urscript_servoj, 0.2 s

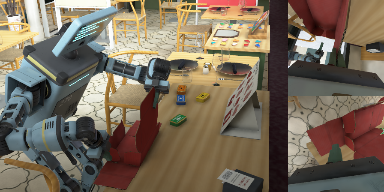R joints 105 68 -69 101 106 -76 23, 521 -318 882, 10 48 -87, -15 87 46, 0. L joints 100 21 -48 90 87 -76 -23, 580 -9 986, 12 -76 -64, 99 15 1, 2. Torso joints 334. Base. Camera 1196 -1307 1692, -41 81 -42, 90 44 -4
servoj([1.8354, 1.1881, -1.2075, 1.7566, 1.8566, -1.3293, 0.3965]) # right
rq_move(255) # right
servoj([1.7528, 0.3700, -0.8360, 1.5773, 1.5209, -1.3249, -0.4094]) # left
rq_move(249) # left
set_torso([0.334])
set_base([0.000, 0.000, 0.0000])

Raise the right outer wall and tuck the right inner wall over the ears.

servoj([1.7355, 1.2209, -1.1873, 1.5575, 2.0446, -1.4009, 0.1299]) # right
rq_move(254) # right
servoj([1.7492, 0.3694, -0.8386, 1.5724, 1.5211, -1.3260, -0.4122]) # left
rq_move(255) # left
set_base([0.000, 0.000, 0.0001])
